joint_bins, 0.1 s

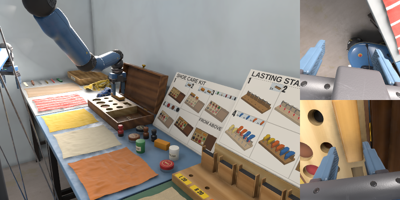R joints 8 38 55 0 -93 128, 650 -298 96, 0 -1 -100, 69 -72 1, 48. L joints 16 19 95 0 -114 -16, 519 340 138, 0 0 -100, 0 -100 0, 94. Torso joints 695. Base. Camera -808 -805 548, 93 20 -31, 21 -98 0

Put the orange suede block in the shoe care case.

132 118 146 128 120 121 131 128 128 127 128 128 128 255 128 128 128 128
